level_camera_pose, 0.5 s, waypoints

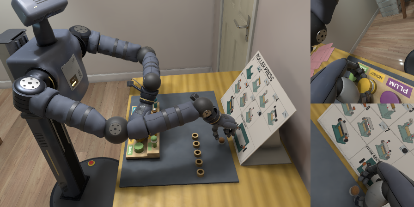R 207 798 790, 0 100 0, 93 0 36, 34, tips 15 22 125, 24 71 126, 6 71 125, -10 40 66, -21 39 59. L -135 780 820, 0 100 0, 55 0 83, 31, tips 15 -23 124, 24 -68 125, 6 -70 125, -10 -43 56, -22 -42 51. Base. Camera 848, -5 61 79, 100 9 0
R552700447500600500593500536034t500500500i500500500m500500500r500500500l500500500 L466695455500600500555500583031t500500500i500500500m500500500r500500500l500500500 B500500500

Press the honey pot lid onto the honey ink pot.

R551701448500600500593500536034r500500499 L465695455500600500555500583016t501481495i499509498m500512496l501500500
